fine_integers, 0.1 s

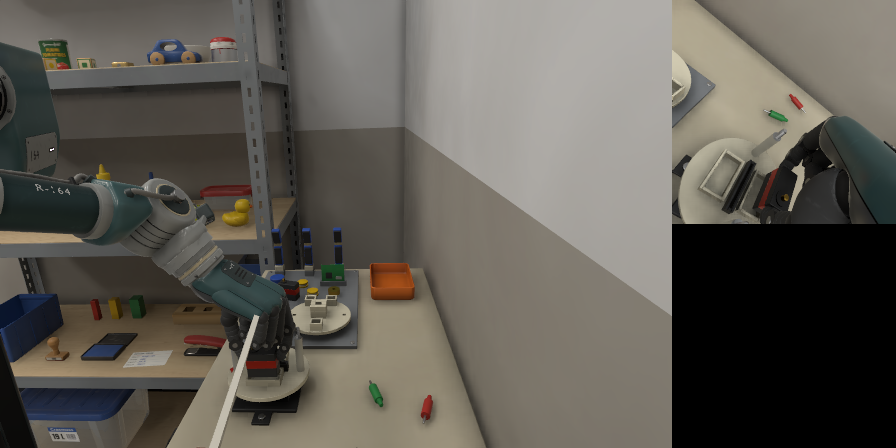R 416 -316 77, 1 0 -100, 94 -34 1, 22, tips 15 21 124, 15 71 125, 6 45 63, -10 43 56, -22 42 50. Base. Camera 389 -793 397, 26 92 -30, 96 -29 -4
41617,-31587,7692,25622,18028,110,2198,1500,2132,12443,1469,7127,12526,620,4535,6257,-1006,4336,5562,-2200,4178,5040,0,0,0

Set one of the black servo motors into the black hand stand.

41612,-31563,7408,25628,17969,28,652,1610,3431,12152,1702,5911,12256,622,4460,6237,-1018,4361,5551,-2161,4179,5033,-1,-4,0
